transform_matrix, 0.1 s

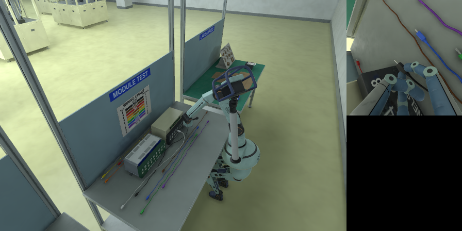R 398 39 57, 18 -57 -80, -23 76 -60, 18, tips 0 28 100, 12 1 144, -10 0 143. Base. Camera -255 1433 1350, 41 -68 -61, -86 -50 -1
matrix: -0.956 -0.233 0.175 0.398 -0.292 0.765 -0.574 0.039 0.000 -0.600 -0.800 0.057; gripper: 0.018; thumb: 0.000 0.028 0.100; index: 0.012 0.001 0.144; middle: -0.010 0.000 0.143
base: 0.000 0.000 0.000

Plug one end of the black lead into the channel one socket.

matrix: -0.899 -0.356 0.255 0.393 -0.438 0.723 -0.534 0.068 0.006 -0.592 -0.806 0.076; gripper: 0.003; index: -0.005 -0.001 0.135; middle: 0.007 -0.002 0.134
